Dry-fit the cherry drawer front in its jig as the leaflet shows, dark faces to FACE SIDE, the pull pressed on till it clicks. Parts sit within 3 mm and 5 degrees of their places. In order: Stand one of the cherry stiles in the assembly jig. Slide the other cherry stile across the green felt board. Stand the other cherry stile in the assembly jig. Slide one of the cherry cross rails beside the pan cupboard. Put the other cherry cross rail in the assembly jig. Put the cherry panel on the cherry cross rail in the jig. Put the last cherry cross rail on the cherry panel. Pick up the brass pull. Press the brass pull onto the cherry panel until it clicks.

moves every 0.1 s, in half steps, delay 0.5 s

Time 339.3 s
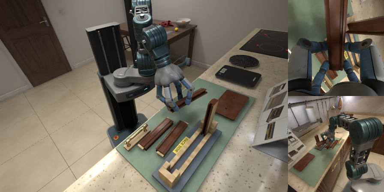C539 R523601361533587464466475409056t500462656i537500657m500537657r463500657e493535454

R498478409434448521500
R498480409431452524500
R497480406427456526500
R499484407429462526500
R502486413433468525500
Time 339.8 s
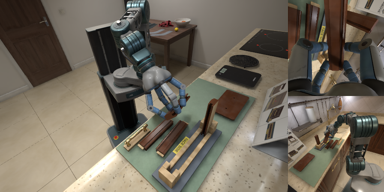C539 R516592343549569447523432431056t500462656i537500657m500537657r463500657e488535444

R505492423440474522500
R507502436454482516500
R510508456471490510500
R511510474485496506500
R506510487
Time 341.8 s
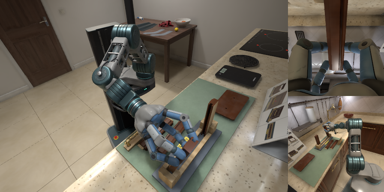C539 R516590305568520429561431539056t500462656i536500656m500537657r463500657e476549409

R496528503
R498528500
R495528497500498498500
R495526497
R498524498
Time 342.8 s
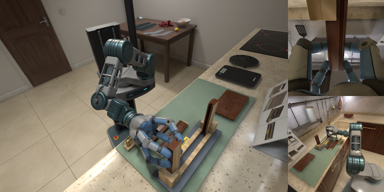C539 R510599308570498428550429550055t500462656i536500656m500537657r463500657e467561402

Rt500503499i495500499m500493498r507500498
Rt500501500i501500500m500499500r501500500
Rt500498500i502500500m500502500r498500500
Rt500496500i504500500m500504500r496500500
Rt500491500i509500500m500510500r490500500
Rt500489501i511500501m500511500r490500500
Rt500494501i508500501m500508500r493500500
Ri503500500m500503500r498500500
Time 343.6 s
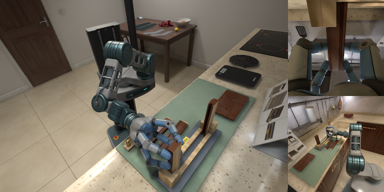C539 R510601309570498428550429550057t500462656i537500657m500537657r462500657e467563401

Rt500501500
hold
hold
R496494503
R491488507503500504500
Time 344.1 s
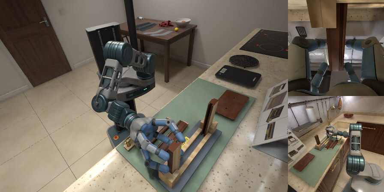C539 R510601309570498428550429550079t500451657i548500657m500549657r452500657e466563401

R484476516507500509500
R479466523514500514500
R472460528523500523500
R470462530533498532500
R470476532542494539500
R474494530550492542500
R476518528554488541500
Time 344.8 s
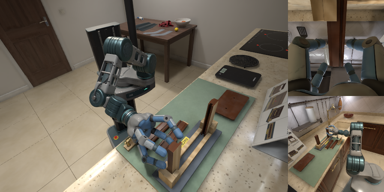C539 R507597312570506428554429546078t500452657i548500657m500549657r452500657e467556407

R479538527556486541500
R481550525558484540500
R483554527558484540500
R483558525554484539500
R485558522549486536500
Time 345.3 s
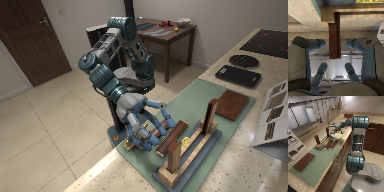C539 R500595320564553444574437524078t500452657i548500657m500549657r452500657e472543417

R490552517540488529500
R492546513529490522500
R497534508518494514500
R501522506509498505500
hold
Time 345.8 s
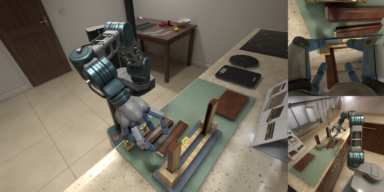C539 R495609328543589486590458508078t500452657i548500657m500549657r452500657e469547400

hold
hold
R498512498500500502500
R498522500
R498530502
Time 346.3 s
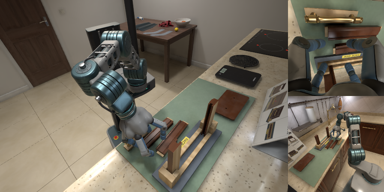C539 R494617331534594502594466506078t500452657i548500657m500549657r452500657e468550392

R498532502502500500500e508520499
R498528502
R502522502
R512510513
R523502523
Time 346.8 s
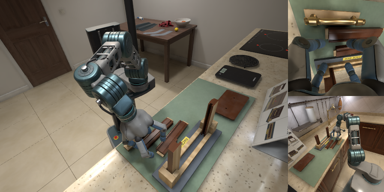C539 R493620331533594502594467506078t500452657i548500657m500549657r452500657e469551393

R531500532
R535500536
R535500538
R535500538
R537500537
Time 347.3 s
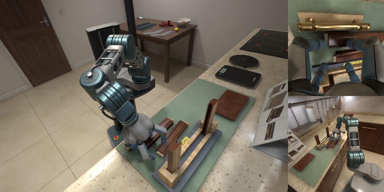C539 R495626333533594503594466506078t500452657i548500657m500549657r452500657e472554394

R537500537
R535500538
R535500538
R535500538
R537500537
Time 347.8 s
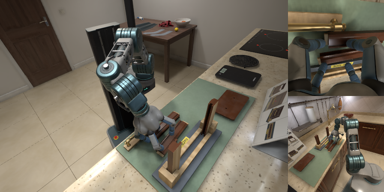C539 R504626342533594503594467506078t500452657i548500657m500549657r452500657e479552404

R537500537
R535500538
R535500538t500500501
R535500538e519500534
R537500537
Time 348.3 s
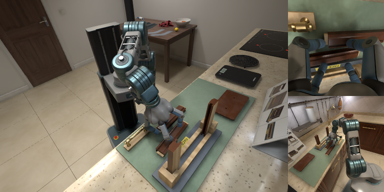C539 R514626353533594503594467506078t500452657i548500657m500549657r452500657e487548416

R535500538
R535500536
R533500534
R526500527
R516496516t500500499
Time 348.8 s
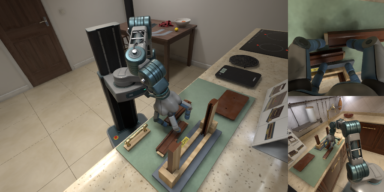C539 R523626361533594503594467506078t500451658i548500657m500549657r452500657e491547424

R507484505500500502500
R499472496
R487474478499498508500
R474484457498498516500
R467494440497498523500
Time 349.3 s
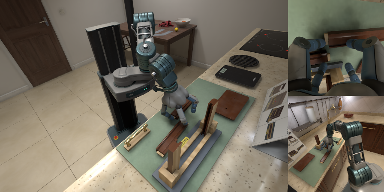C539 R531626370533594503594467506079t500451658i548500657m500549657r452500657e495545432

R462502432498498527500
R460506429498498529500
R460506429498498529500
R468504442497498525500
R478502461497500519500e535550477
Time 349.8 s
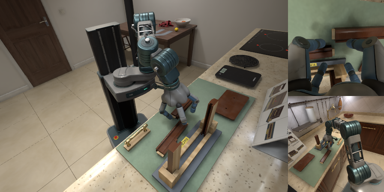C539 R527621362523597502597477507078t500451657i548500657m500549657r452500657e496546427

R489500479497500510500e525536491
hold
hold
R502502502
hold
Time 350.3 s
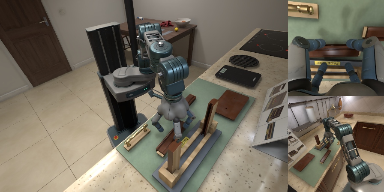C539 R517622346501600501600498509078t500451657i548500657m500549657r452500657e502556416

hold
R498510500
R500520500
R500526500
R498526500498500500500
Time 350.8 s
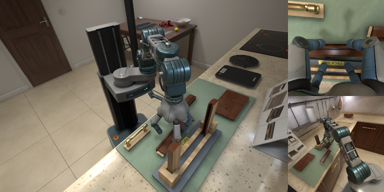C539 R516622346500600501600500509078t500451657i548500657m500549657r452500657e503558416

R494520503
R491510507
R487504510
R486502512
hold
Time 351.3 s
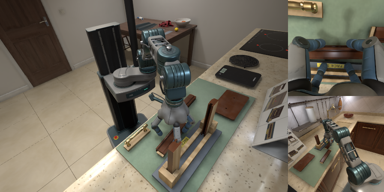C539 R516626346500600500600500509078t500451657i548500657m500549657r452500657e503558416

hold
R503500495
R505500493
hold
hold
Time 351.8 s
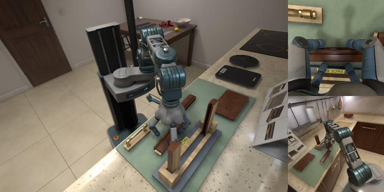C539 R514628348500600499600500509078t500451657i548500657m500549657r452500657e502558419

hold
R502504500
R504510499
R504514499502502498500
R502512500
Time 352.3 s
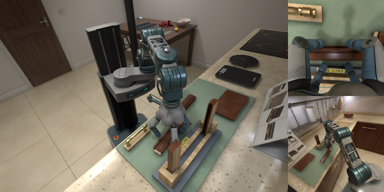C539 R515628347499600500600501509078t500451657i548500657m500549657r452500657e503558418

R498508500
hold
hold
hold
Rt500505500i496500500m500495500r505500500
hold
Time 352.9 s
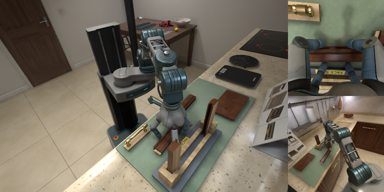C539 R515631347500600500600500508078t500451657i548500657m500549657r452500657e502559417

Ri496500500m500495500r505500500
Rt500505500i496500500m500495500r505500500
Ri496500500m500495500r505500500
Rt500505500i496500500m500495500r505500500
Rt500504500i496500500m500495500r505500500
Rt500499500i496500500m500495500r499500500
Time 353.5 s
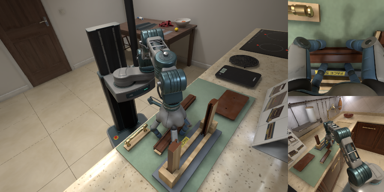C539 R515631347500600500600499508072t500455657i546500657m500546657r455500657e502559418

Rt500501500i499500500m500498500r502500500
Rt500505499i494500499m500493498r508500498
Rt500509497i489500497m500489496r514500496
Rt500509497i487500496m500486495r515500495
R500498500
R500490500m500488496
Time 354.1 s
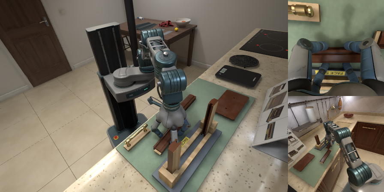C539 R515631347501600500600499508060t500460657i540500657m500539658r460500658e502559418

R500480500498502500500
R500466500495510497500
R500456500495522491500
R496448499490540483500
R494446499487556476500
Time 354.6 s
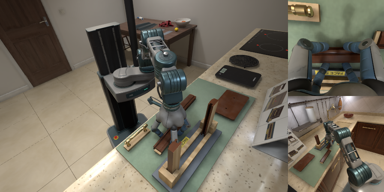C539 R515631347500600500600499508055t500463656i538500657m500537657r463500657e502559418

R494448501488568469500
R496450501489572463500
R496452501490574457500
R496452501493574452500
R494452501497572450500
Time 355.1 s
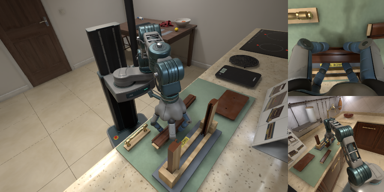C539 R515622347506600495599494492055t500463656i538500657m500537657r463500657e499554421

R494454499501570447500
R496454501505568445500
R498456498508564440500
R501460494512560438500
R505464489513558436500
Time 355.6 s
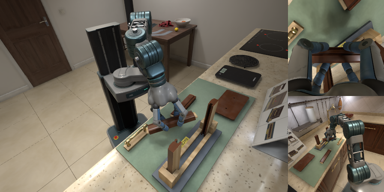C539 R515608346530591471562459434055t500463656i538500657m500537657r463500657e490542435

R510468486515554433500
R514472482517550431500e488506502
R515476478520544429500
R517478479522540426500
R517478477524536426500
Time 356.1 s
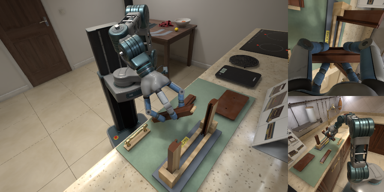C539 R515597345548574454497449414055t500463656i538500657m500537657r463500657e488538441

R517478479526532424500
R519476479526526422500
R519478477526522424500
R521484475526516428500
R523488475524512436500
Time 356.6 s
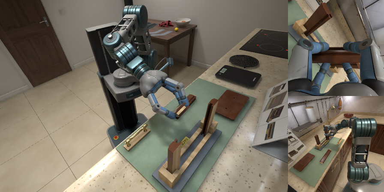C539 R520588340565545438434492425055t500463656i538500657m500537657r463500657e485539441

R523496475518506451500
R523502479510504466500
R518506483505502481500
R514508488
hold
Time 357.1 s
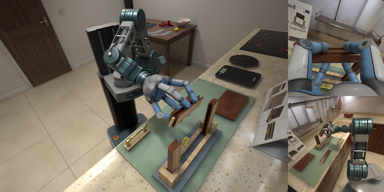C539 R524582334571517432434550444055t500463656i538500657m500537657r463500657e482541434

hold
Ri489499497m499489497r513499496
Ri489499497m499489497r513499496
Ri489499497m499489497r513499496
R500502500i489499497m499488497r513499496
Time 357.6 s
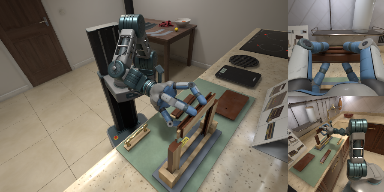C539 R530583329571504430449571452055t500463656i538500657m500537657r463500657e482545426

R500504498i489499497m499488497r513499496
R498510498i489499496m499488496r513499495
R498514498i489499496m499488496r513499495
R498520500i489499496m499488496r513499495e495516493
R498524500i489499497m499489496r513499496
R498532500t500506499i489499497m498489496r513499496
R498540498i489499497m498489496r513499496
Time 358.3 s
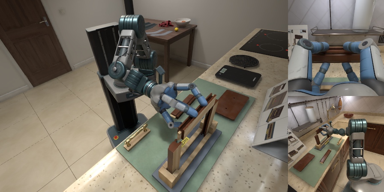C539 R530583328571504430449571452055t500463656i538500657m500537657r463500657e482545425

R500550500i489499496m498489496r513499496
R500556502i489499496m498489496r513499496
R500552500i489499497m498489497r513499496
R500538498i489499497m498489497r513499496
R500522500i489499497m498489497r513499496
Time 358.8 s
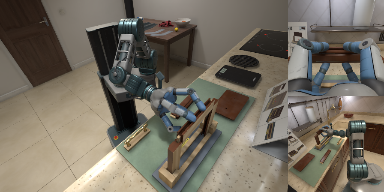C539 R529589328571504430449571451055t500463656i538500656m500537657r463500657e481548423

R500510502i489498497m498489497r513498496
Rt500507498i489498497m498489497r513498496
Ri489498497m498489497r513498496
Ri489498497m498489497r513498496
R500500500t500505499i492499498m499491498r510499497
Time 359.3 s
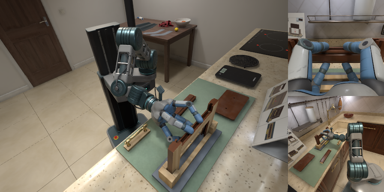C539 R529602328571504430449571452055t500463657i538500656m500537657r463500657e478555416

R500506500502500502500t500502499i497500499m500497499r503500499
R498512500507500505500t500499500i501500500m500501500r499500500
R496520503510500511500
R497526505512500514500
R497530505514500514500i499500500
R496530503516500514500t500501500r502500500
R496524503512500513500m500498500
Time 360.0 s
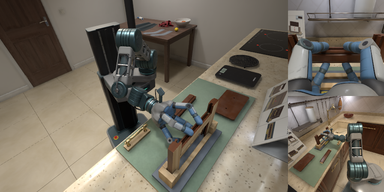C539 R529604328571505430448571452056t500463657i538500657m500537657r462500657e478555415

R497516505509500509500m500497499r503500499
R498508502i498500499
Rr504500499
R500500500500500502500t500502499i497500499m500497499r504500499
Rm500496499
